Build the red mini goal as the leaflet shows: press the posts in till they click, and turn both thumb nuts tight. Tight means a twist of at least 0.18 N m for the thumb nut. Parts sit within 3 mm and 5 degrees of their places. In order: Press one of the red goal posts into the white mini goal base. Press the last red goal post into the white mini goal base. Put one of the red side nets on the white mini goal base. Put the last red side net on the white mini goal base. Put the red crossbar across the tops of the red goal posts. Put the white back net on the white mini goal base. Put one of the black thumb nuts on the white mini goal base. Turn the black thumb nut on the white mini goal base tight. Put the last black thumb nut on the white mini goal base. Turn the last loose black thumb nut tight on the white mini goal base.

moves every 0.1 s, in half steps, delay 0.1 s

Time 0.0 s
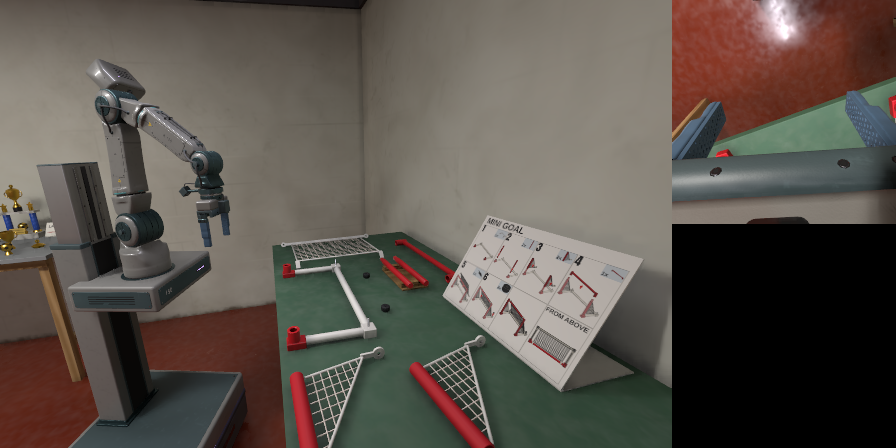C514 R407566472500600500509500600110e334463496

hold
R500496500
R500486500e500486500
R500474500e500472500
R500460500e500460500
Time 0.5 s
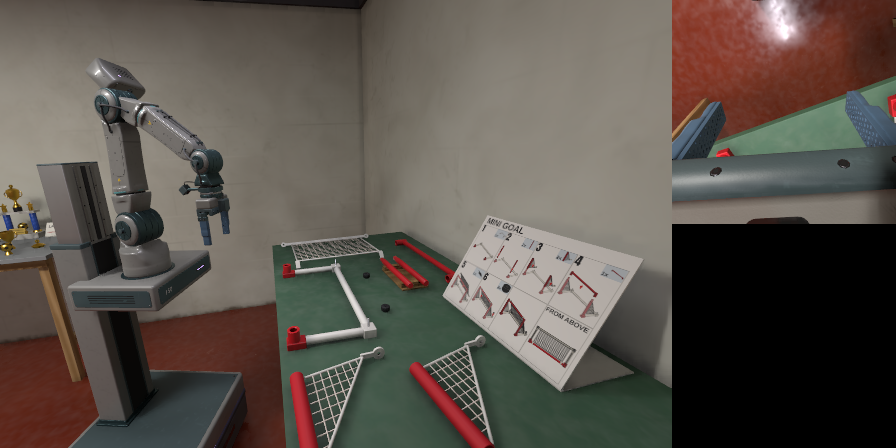C514 R407564472500600500509500600110e334463496

R500452500e496458502
R500446500e494456502
R500452500e498456500
R500456500e500456500
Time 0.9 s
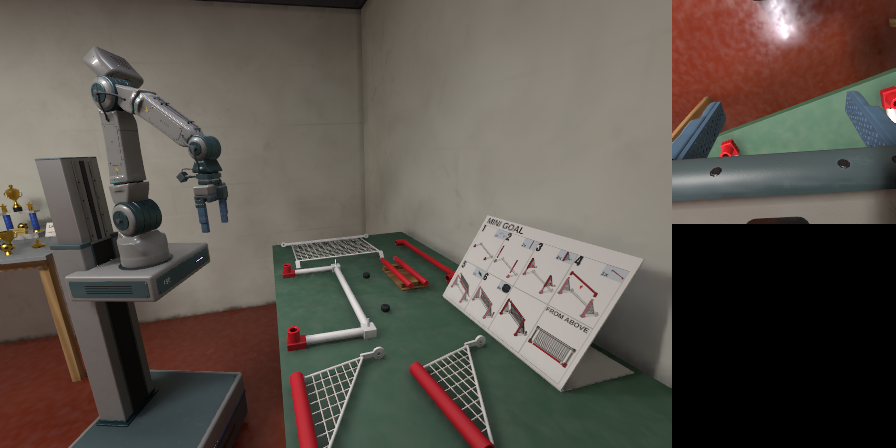C514 R407554472500600500509500600110e333454496

R500458500e502456500
R500456500e500456500
R500456500e500456500
R500458500e500456500
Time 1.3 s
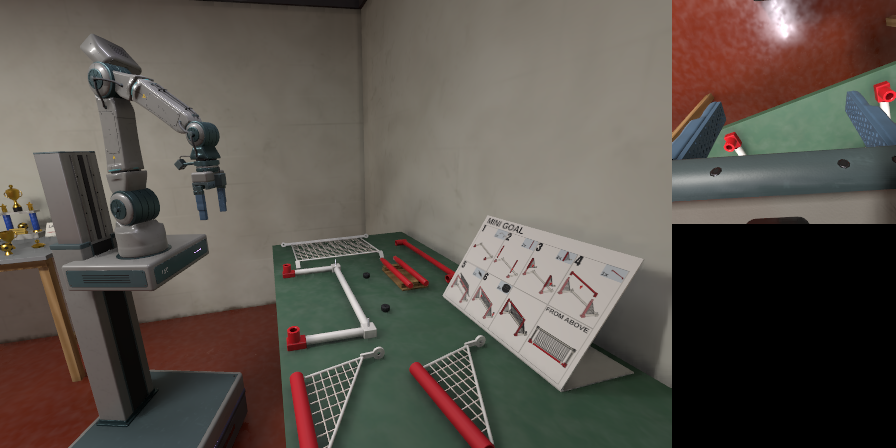C514 R407545472500600500509500600110e333445496

R500456500e500456500
R500456500e500456500
R500456500e500456500
R500458500e500456500
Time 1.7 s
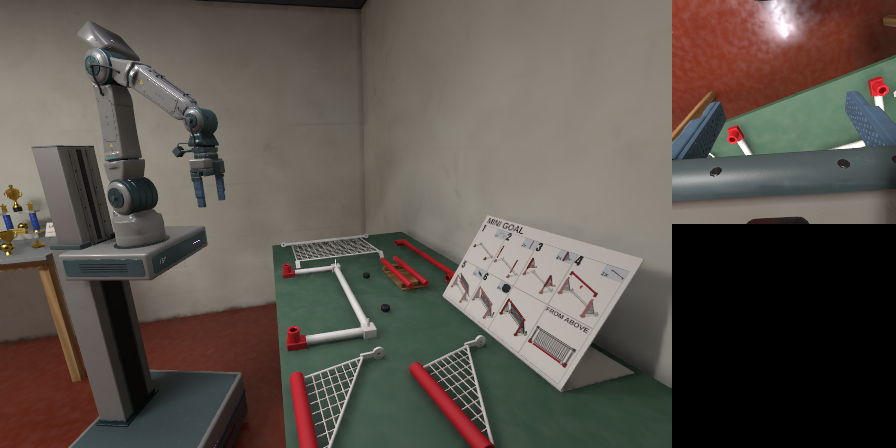C514 R407537472500600500509500600110e333436496

R500458500e502456500
R500466500e506456498
R500478500e508466496
hold
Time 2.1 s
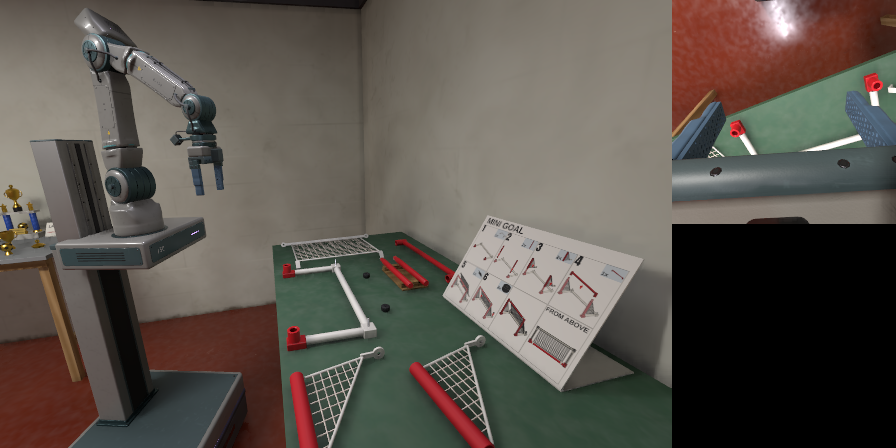C514 R407528472500600500509500600110e334427496

hold
hold
hold
hold
B500500498
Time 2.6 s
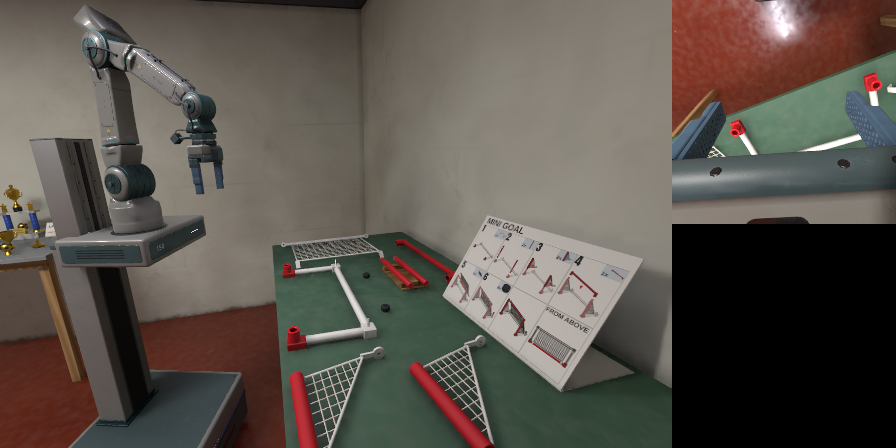C514 R407528472500600500509500600110e334425496

B500500491
B500500478
R500500498 B500500462
B500500448
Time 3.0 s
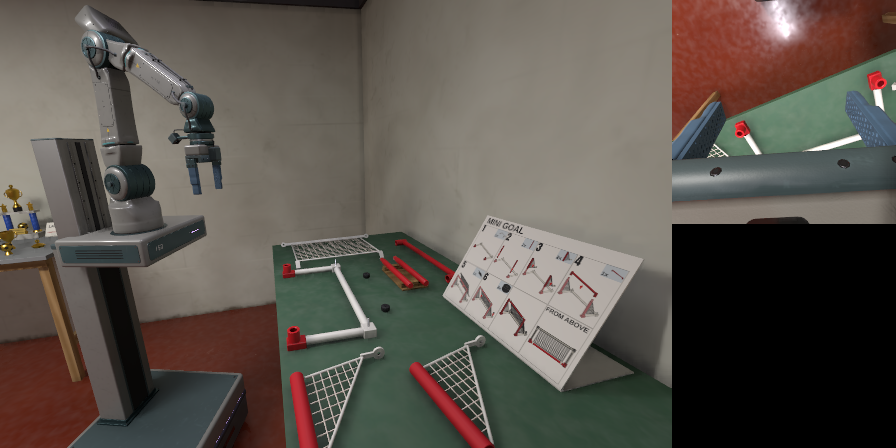C514 R406528469500600500512500599110e334425495

B500500437
R500500498 B500500429
B500500423
R500498498 B500500421
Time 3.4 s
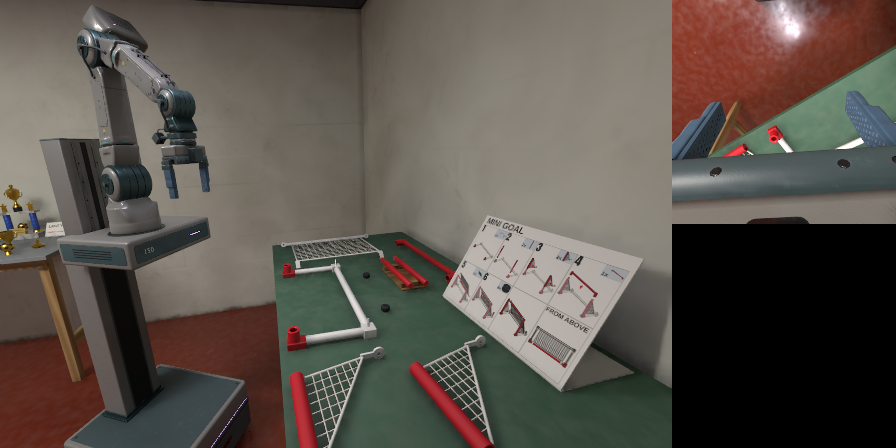C514 R399528453500600500530500595110e334425492

B500500421
B500500424
B500500429
B500500438
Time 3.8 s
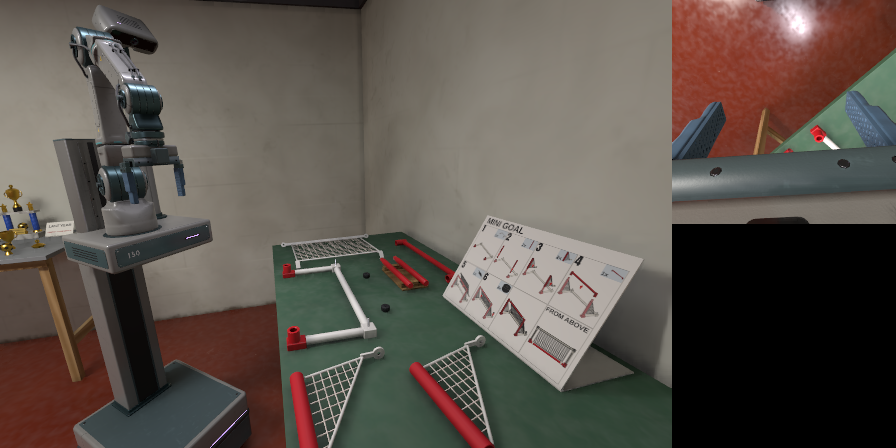C514 R387528435500600500550500586110e332425488

B500500449
B500500462
R501500502 B500500476
B501500492
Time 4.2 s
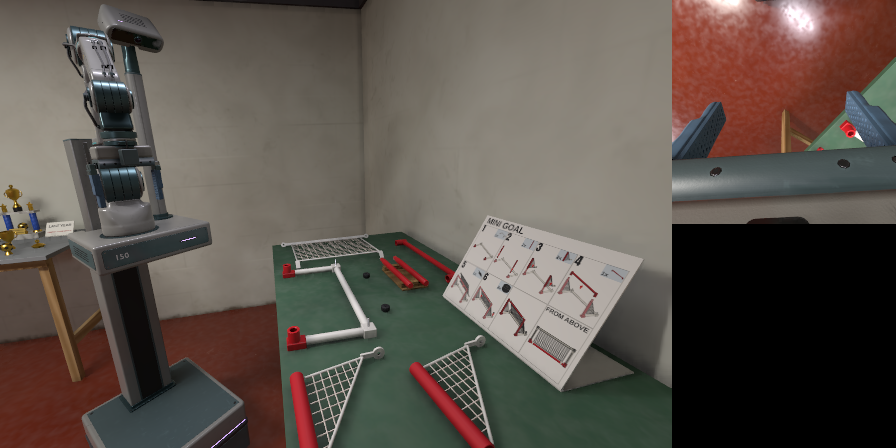C514 R378528426500600500562500579110e330425486

R501500502 B504500506
B510500518
B518500529
R503500501 B526501540
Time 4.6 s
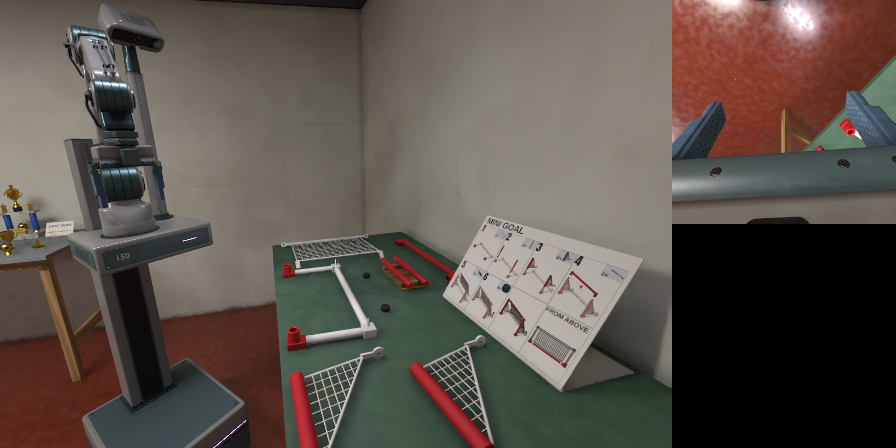C514 R381528426500600500560500580110e332425485

B533502550
R503500501 B538502559
B543503565
B548503571
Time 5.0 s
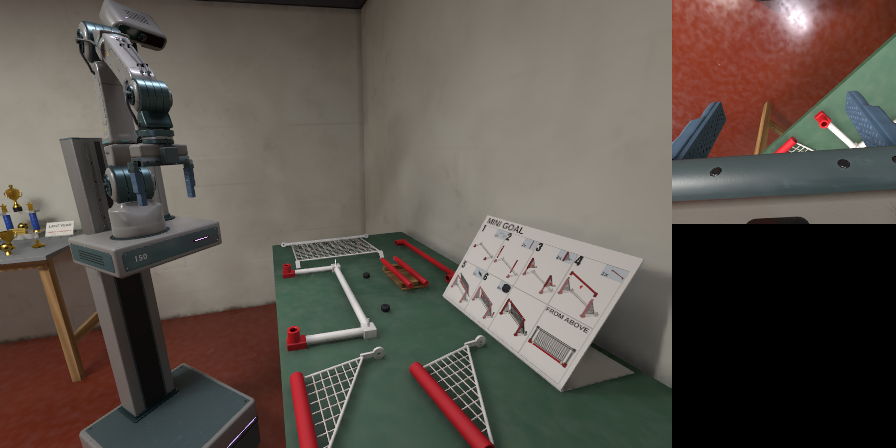C514 R403528429500600500548500588110e343425480

B552504577
B554504580
R501500502 B556504584
R500500502 B556504583
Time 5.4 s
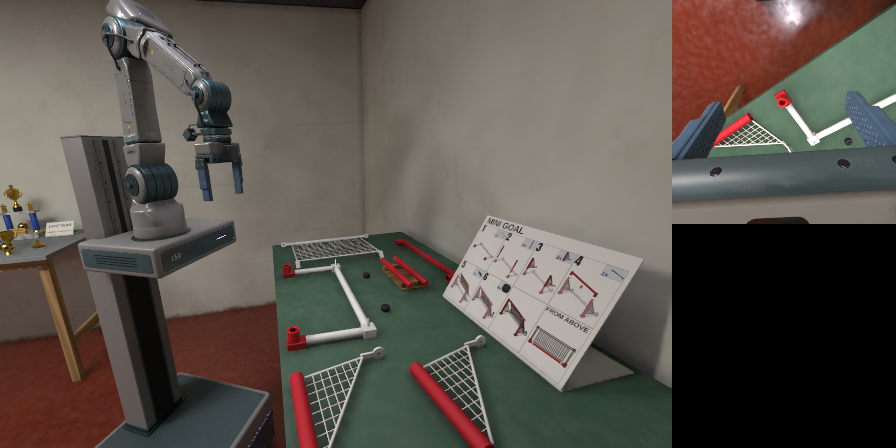C514 R435528438500600500527500596110e364425476

B555504583
B554504581
B551504577
B548504571
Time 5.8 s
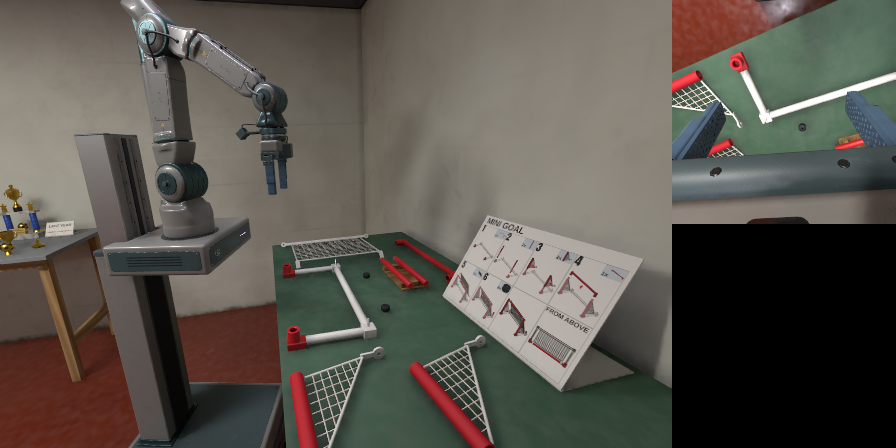C514 R465528456500600500503500600110e388425476

B543503564
B538502554
B531502545
B525502537
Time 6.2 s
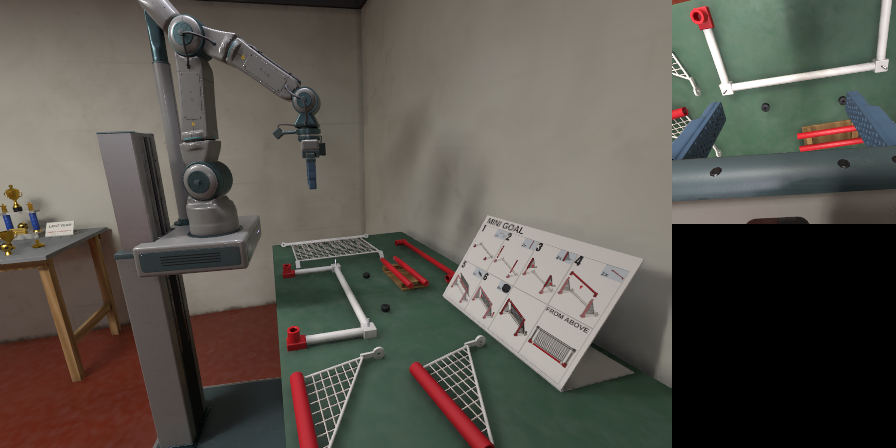C514 R484528474500600500486500599110e406425480

B518501526
R499500498 B511501514
hold
hold
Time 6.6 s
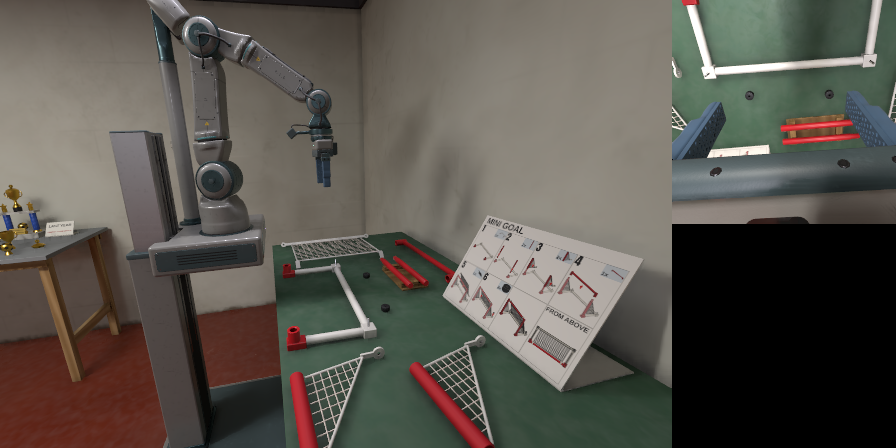C514 R491528481500600500479500598110e414425483

hold
hold
hold
R515506507501492498460 B500500500
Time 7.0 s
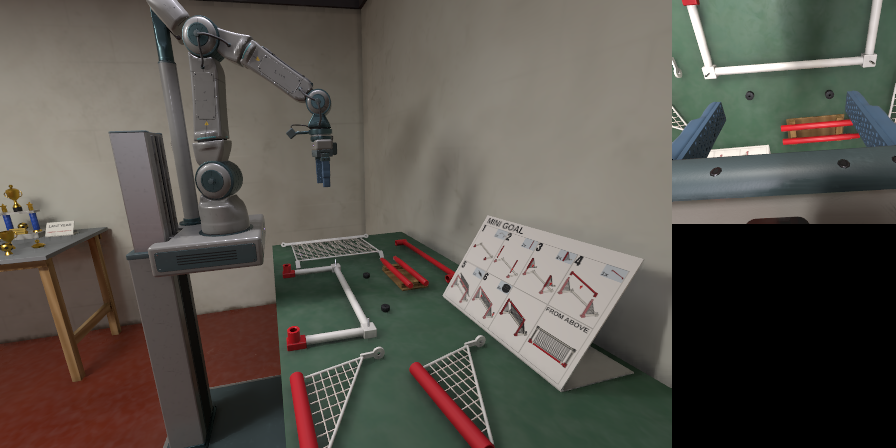C514 R491528481500600500479500598110e414425483

R531514514501484496460
R551530525502476492460
R564544529503468490470
R569554533506464489500
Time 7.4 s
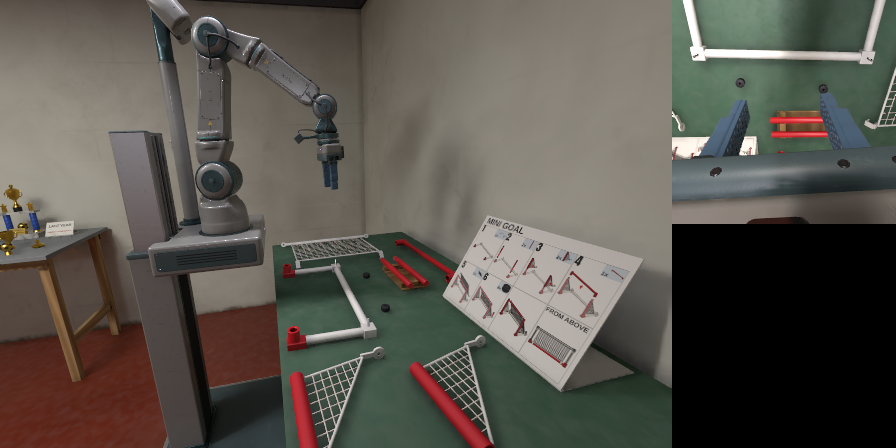C514 R498532485504600501467500594049e420425483

R571558535506462489500
R571560535506462487500
R568560537508460488500
R569560535507460490500
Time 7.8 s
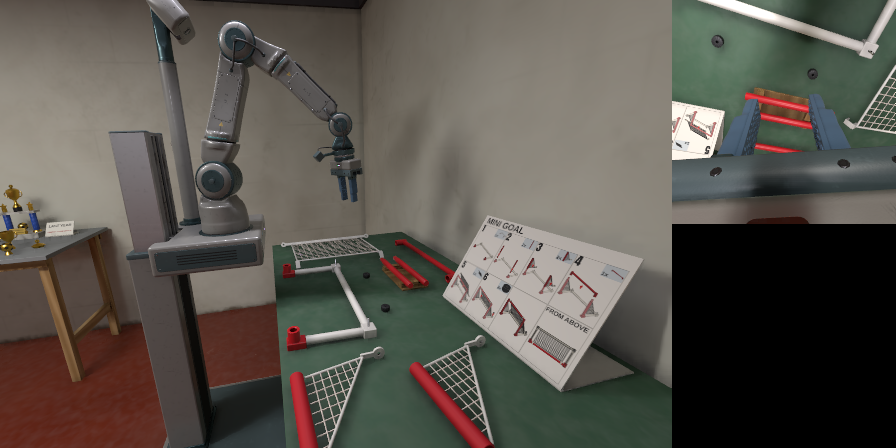C514 R513544492510599507443500582043e437429484

R569562535509462490500
R568562537509462490500
R569562535509462490500
R566562536511462491500
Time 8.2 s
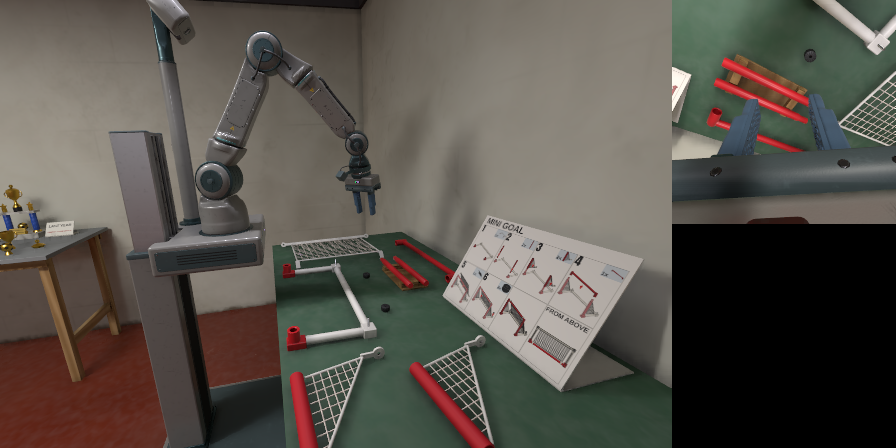C514 R527557499513598516422500563043e455436482

R566564536511462493500
R564564535511462493500
R564562535513460494500
R564562535512460495500
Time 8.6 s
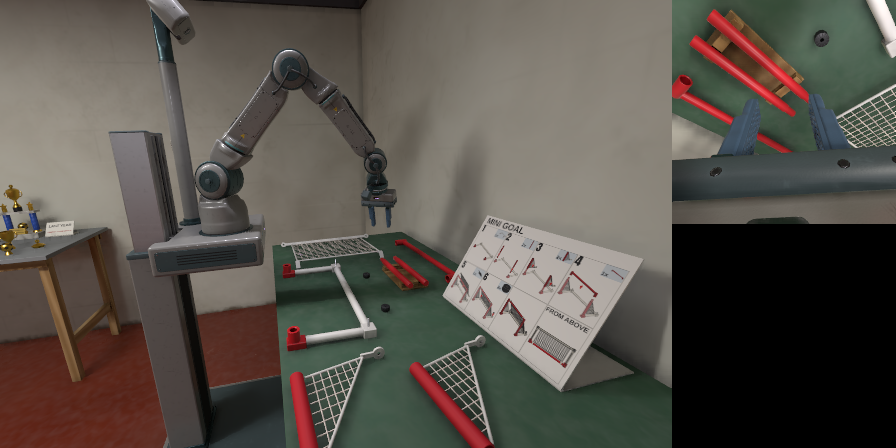C514 R540571506511596526408500540043e473448476

R565564533512462495500
R562566535514462496500
R560564534513462498500
R559564532513462498500
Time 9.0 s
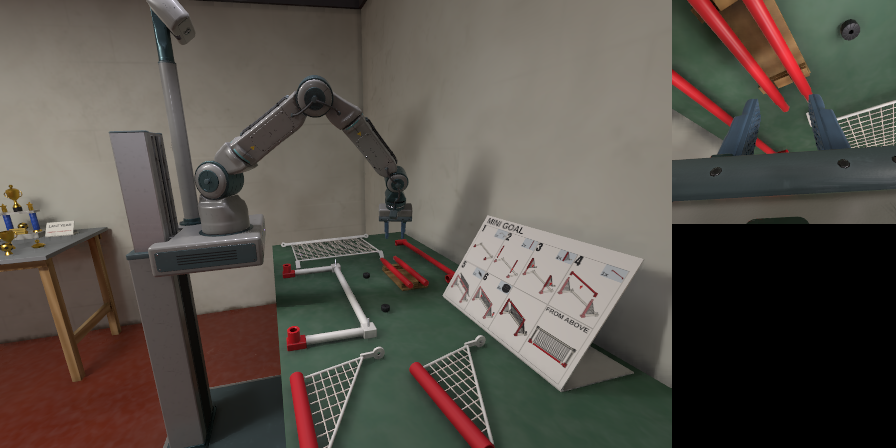C514 R553584513504593537401499513043e488466470

R559566533513462498500
R553566530513464500500
R548560526510468501500
R534548519508476501500
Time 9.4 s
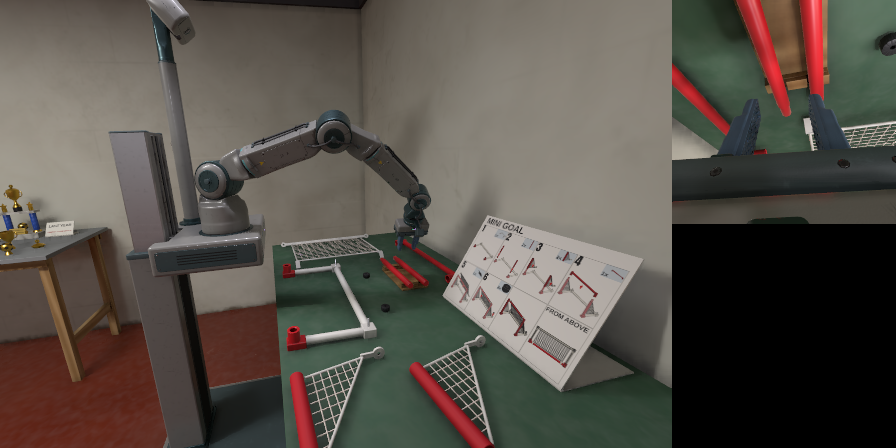C514 R563596519495590544401499489043e500490469

R519534512506484500500
R509516505503492499500
hold
hold
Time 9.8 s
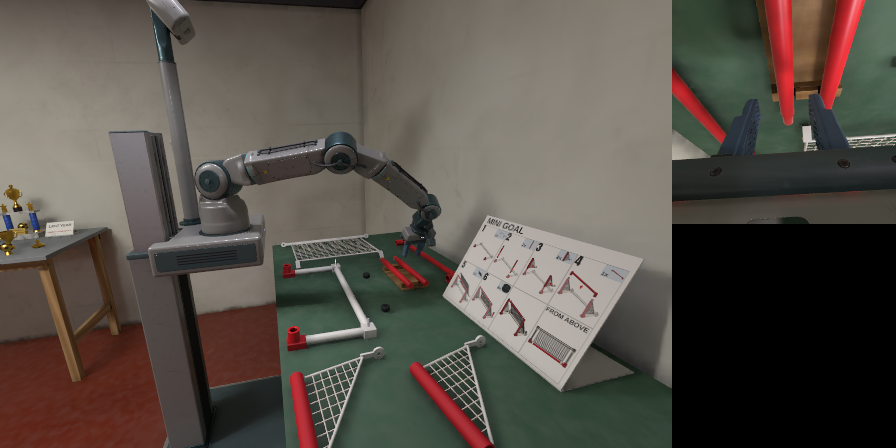C514 R568603521488588546403500476043e504505472

hold
R496516505
R493534515500502500500
R490554526500502500500
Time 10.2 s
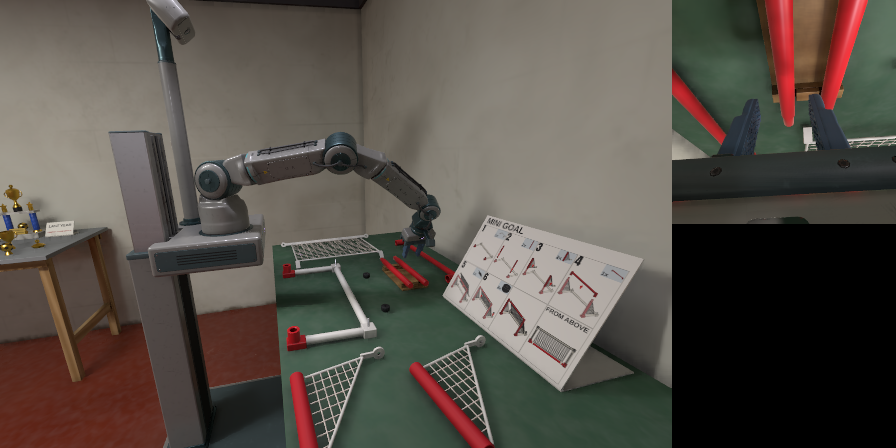C514 R568605522489588546403500476043e504505472

R488560530501504498500
R489558528
R492548525
R496536520
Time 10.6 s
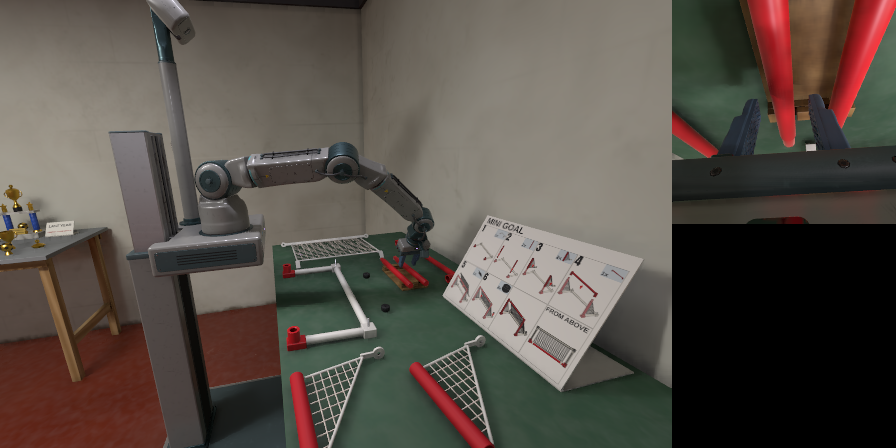C514 R566617528490588547402501478043e505512475

R498524512
R498512506
hold
hold
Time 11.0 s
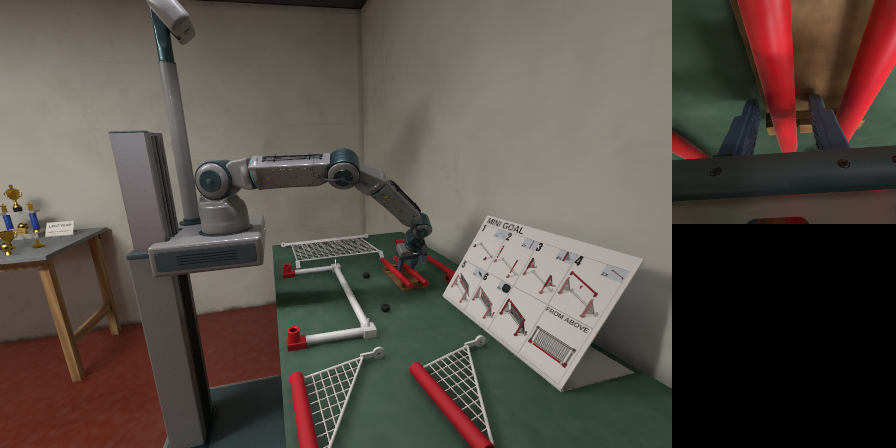C514 R565622530490588547402501478043e506516477

hold
R500500500500500500460
R500500500500500500460
R500500500500500500460
hold
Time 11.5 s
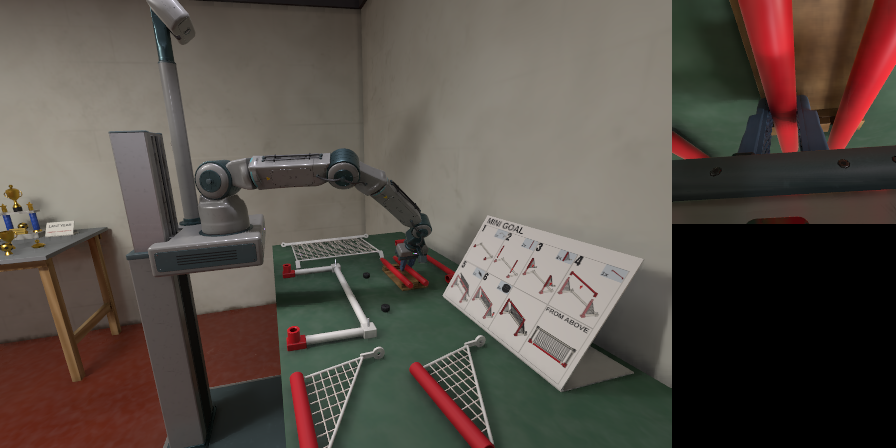C514 R565622530490588547402501478020e506516477

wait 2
R500478500
R500454500
R501426498492502499500
R497410497486504498500
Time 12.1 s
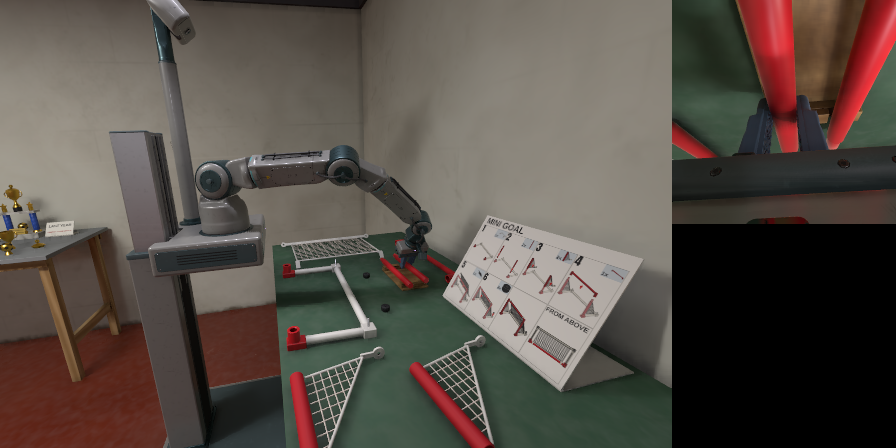C514 R565617530490588547402501478020e506513477

R489402496476508496500
R474406496468512494500
R461412498462514494500
R448418500462512494500
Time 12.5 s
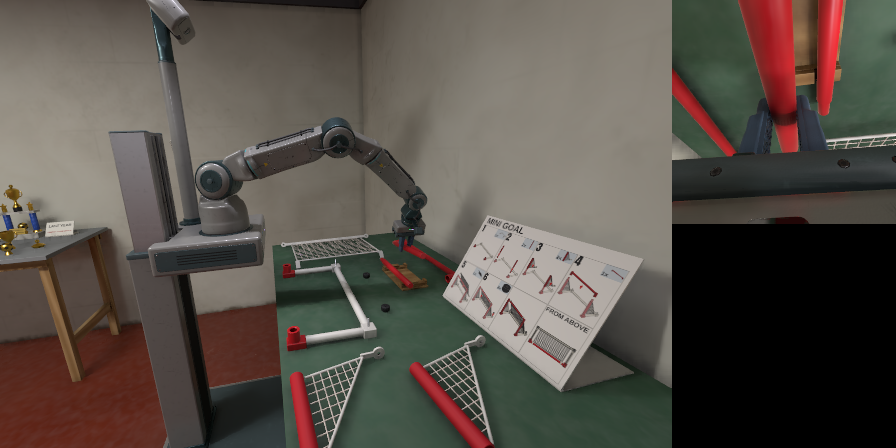C514 R563599530495594533401501484020e501490482

R437428501461512496500
R426436502461514498500
R418444505461514498500
R412452505461514498500
